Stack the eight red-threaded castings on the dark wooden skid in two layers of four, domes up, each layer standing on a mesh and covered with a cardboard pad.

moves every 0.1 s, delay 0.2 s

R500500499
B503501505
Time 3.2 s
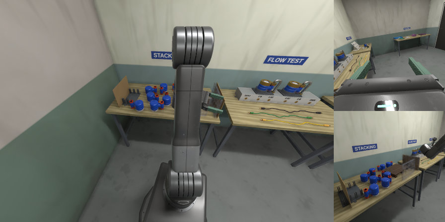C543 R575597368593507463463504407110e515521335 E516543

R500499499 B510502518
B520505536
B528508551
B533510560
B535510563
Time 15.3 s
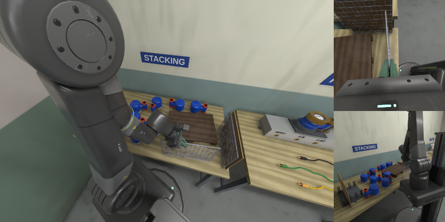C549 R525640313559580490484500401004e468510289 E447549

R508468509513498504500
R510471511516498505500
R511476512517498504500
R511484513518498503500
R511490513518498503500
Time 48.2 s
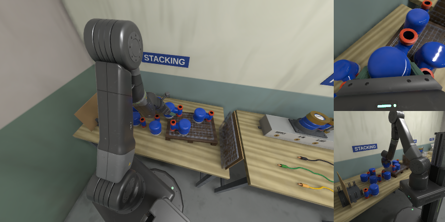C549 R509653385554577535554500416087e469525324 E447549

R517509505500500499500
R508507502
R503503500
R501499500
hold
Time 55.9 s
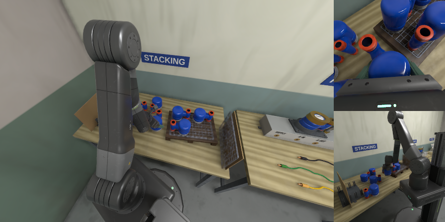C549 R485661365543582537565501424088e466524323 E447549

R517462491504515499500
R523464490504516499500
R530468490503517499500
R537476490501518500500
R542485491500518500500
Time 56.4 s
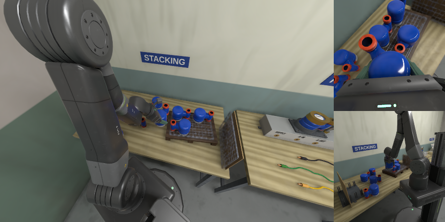C549 R495642361553580529542505409088e458514304 E447549

R545490492500518500500
R547492492500519500500
R548494491500519499500
R548495491500518499500
R547496492500518500500
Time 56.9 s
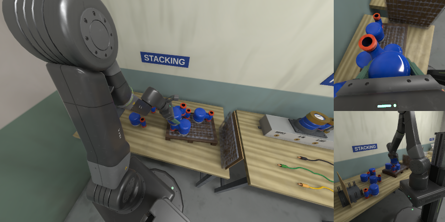C549 R518635356558581509509505401088e463514302 E447549

R547496492500519500500
R547498492500519500500
R545500492500518500500
R539506493500517500500
R533514494499517500500
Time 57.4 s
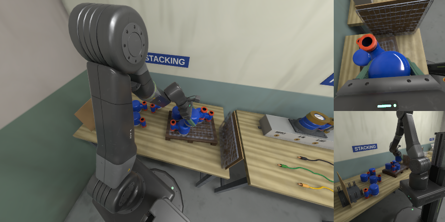C549 R544636351556582488474504404088e475519310 E447549

R525526496499517500500
R518534497499517501500
R511535498499514501500
R506530499500509500500
R501520499500505499500
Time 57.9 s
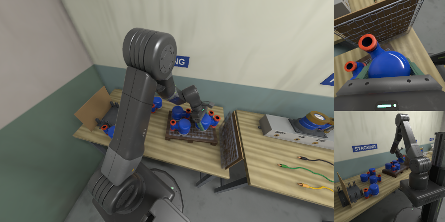C549 R559646348548583471447501416088e490531323 E447549

R499510499500503499500
R499503500
R500500501
hold
hold
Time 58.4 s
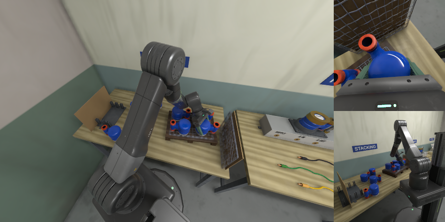C549 R562660348542583464435500424088e496539329 E447549

hold
R494500500
R491505500500501499500
R491508501
R493508501
R496505500
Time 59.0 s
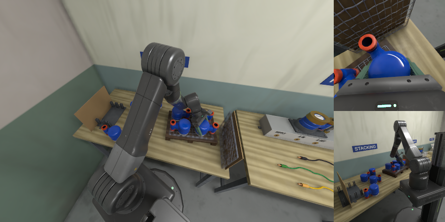C549 R561662348542583464435500424088e496540331 E447549

R499504500500500500514
R499502500
R499500500
hold
hold
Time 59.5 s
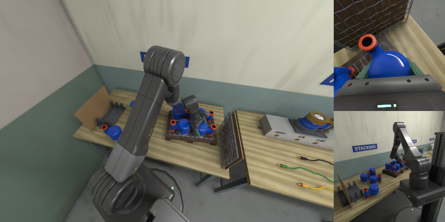C549 R560666348542583464435500424088e497543333 E447549

hold
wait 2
R496491501
R493480504
R490469507
R487464509
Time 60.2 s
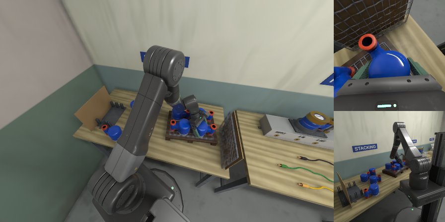C549 R559665349542583464435500424102e496542332 E447549

R480464509500497499500
R471468509500493499460
R460475510500490500460
R453482511499487500460
R450488512499485499500
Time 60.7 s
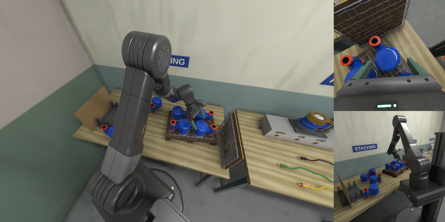C549 R550647353545583466439501421102e484531326 E447549

R449490511500485499460
R448491510500485500475
R448492511500484500500
R448493511500484500500
R448493510500484499500
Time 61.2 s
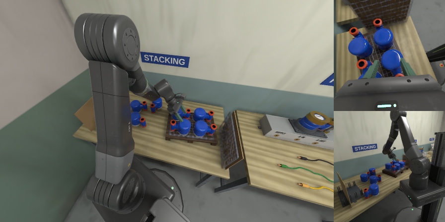C549 R523640360554582479463501407055e466522320 E447549

R448492510500484499500
R447492511500484500500
R447493510500484500500
R447493510500484499500
R447493510500484499500
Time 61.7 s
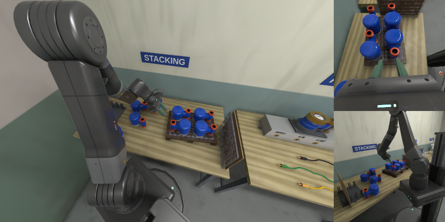C549 R494636366559581496493501400037e451517312 E447549

R447493510500484500500
R447493509500483500500
R446494509501483499500
R446494509501484499500
R445494509501484500500
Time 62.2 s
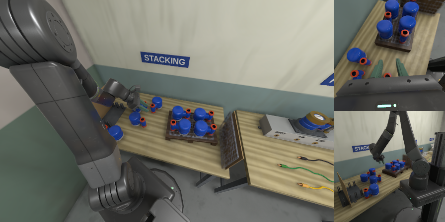C549 R465632372559579515524500403037e439515306 E447549

R445493509501483500500
R446493509501483499500
R446494509501484499500
R445494508501484499500
R445494507501483499500
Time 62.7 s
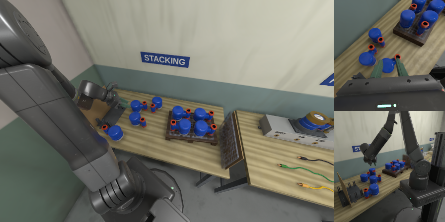C549 R435629377553578534553501415037e429516301 E447549

R446493507501483500500
R446493507501483500500
R445494507501484499500
R445494507501484499500
R445495506501483499500
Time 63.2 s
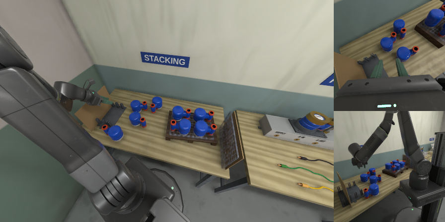C549 R405626381541576551577501436037e420518299 E447549

R445495506502483500500
R447497506502484500500
R455500507502486499500
R466504507501489499500
R479506506501493500500
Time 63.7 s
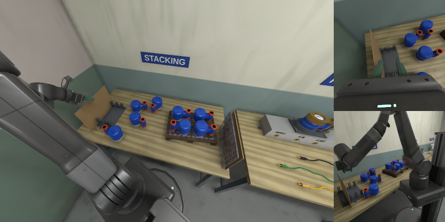C549 R374623385525574563593500463037e409522299 E447549

R490507505500496501500
R496505502500498501500
R499502501
hold
hold
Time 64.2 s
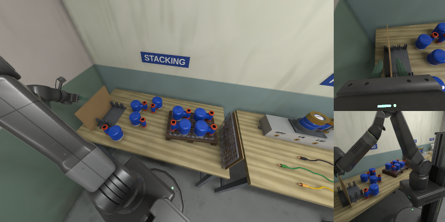C549 R363627388517573566597500475037e404526302 E447549

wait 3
R502499499
hold
R502499500
hold
hold
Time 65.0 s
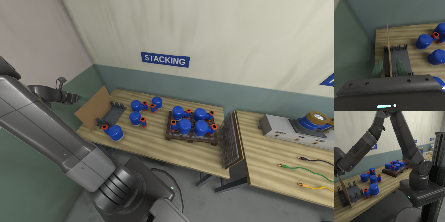C549 R363627388517573566597500475037e404526302 E447549

R502507503500499500500
R504515507
R505522510
R505524511
R504520509
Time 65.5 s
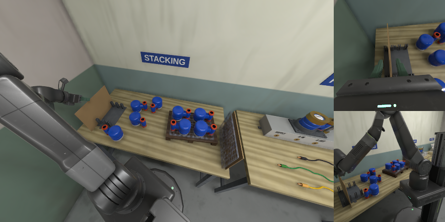C549 R364630390517573566597500475037e403527304 E447549

R503514506500500500464
R502508503
R501504502
hold
hold
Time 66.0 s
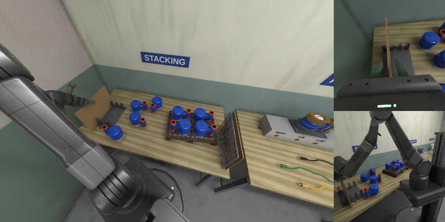C549 R366640395517573566597500475032e400532310 E447549

hold
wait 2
R501493499
R501486499
R501476499
R501469499
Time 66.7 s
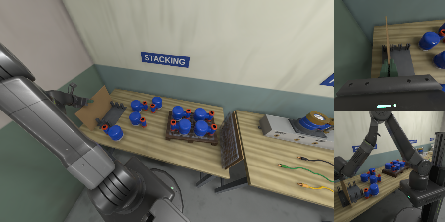C549 R366639395517573566597500475003e400532310 E447549

R501462499
R504460499500500501500
R516466497499501504500
R531474496499503506500
R543482495498505508500
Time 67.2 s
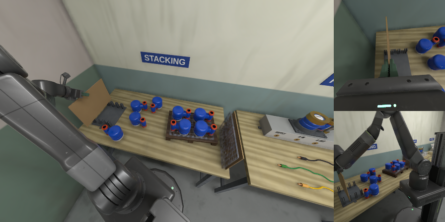C549 R366622395516573566597501476003e407525303 E447549

R550487494498505510500
R553490493498505510500
R553491493498506510500
R553493493499506511500
R554494492499506511500
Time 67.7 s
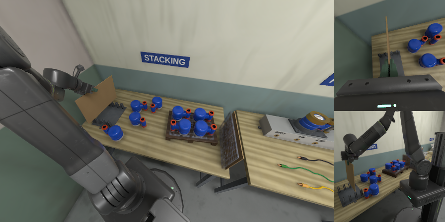C549 R389613392509578563594515468003e426514295 E447549

R554494491499506510500
R553495491500506510500
R552496490502507510500
R553497490503507510500
R553499490503508509500
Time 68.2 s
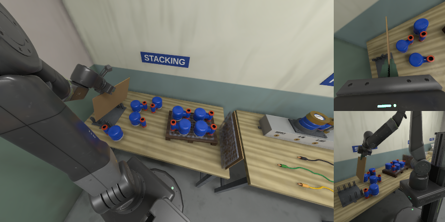C549 R418610388499579561584533458003e443509283 E447549

R553501489505509509500
R553503488506509508500
R553505488507509508500
R553506488509510507500
R554506488509511507500
